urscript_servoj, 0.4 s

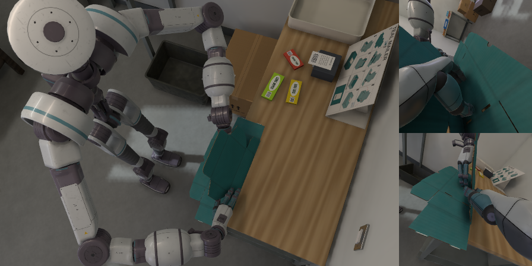R joints 45 46 -54 84 99 -60 -72, 610 -212 798, 0 11 -99, 7 99 11, 36, tips 72 127 93, 35 178 118, 6 190 126. L joints 51 48 -82 110 38 -26 -28, 556 46 802, 54 -6 -84, 2 100 -5, 76, tips 18 -9 152, 27 -104 154, 6 -105 154. Torso joints 562. Base. Camera 783 -402 2535, -23 28 -93, 91 39 -11
servoj([0.7862, 0.8096, -0.9501, 1.4662, 1.7219, -1.0504, -1.2481]) # right
rq_move(178) # right
set_thumb([0.072, 0.127, 0.093]) # right
set_index([0.035, 0.178, 0.118]) # right
set_middle([0.006, 0.190, 0.126]) # right
servoj([0.8967, 0.8363, -1.4225, 1.9138, 0.6692, -0.4589, -0.4961]) # left
rq_move(93) # left
set_thumb([0.018, -0.009, 0.152]) # left
set_index([0.027, -0.104, 0.154]) # left
set_middle([0.006, -0.105, 0.154]) # left
set_torso([0.562])
set_base([0.000, 0.000, 0.0000])

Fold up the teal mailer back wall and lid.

servoj([0.8288, 0.8443, -0.9308, 1.3880, 1.7429, -1.0689, -1.2462]) # right
rq_move(184) # right
set_thumb([0.074, 0.128, 0.092]) # right
set_index([0.044, 0.175, 0.122]) # right
set_middle([0.006, 0.189, 0.127]) # right
servoj([0.9008, 0.8231, -1.4314, 1.8896, 0.6730, -0.4658, -0.5024]) # left
rq_move(95) # left
set_thumb([0.022, -0.011, 0.153]) # left
set_index([0.030, -0.106, 0.154]) # left
set_middle([0.006, -0.106, 0.154]) # left
set_torso([0.561])
set_base([0.000, 0.000, -0.0002])
